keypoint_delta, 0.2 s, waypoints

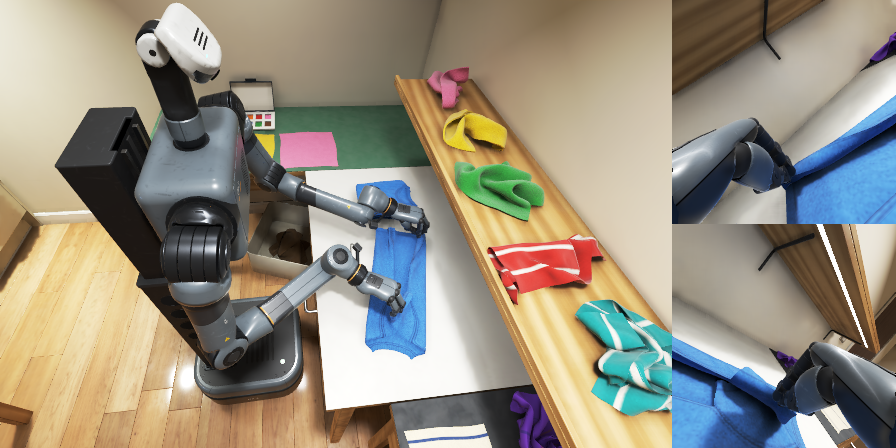R 213 852 414, 45 86 -24, 76 -51 -41, 0, tips 12 44 123, 23 44 122, 6 55 127, -13 48 121. L 334 879 697, 49 87 -9, -85 50 17, 0, tips 13 -44 123, 23 -45 123, 6 -56 126, -13 -48 121. Base. Camera 1721, 4 77 64, 100 -5 0

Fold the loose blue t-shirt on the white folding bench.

R490514505502498494501497493t511538479i499483491m500484492r499501500 L494506501507498499506497499t510463479i499519490m500516492r500500500 B500500500
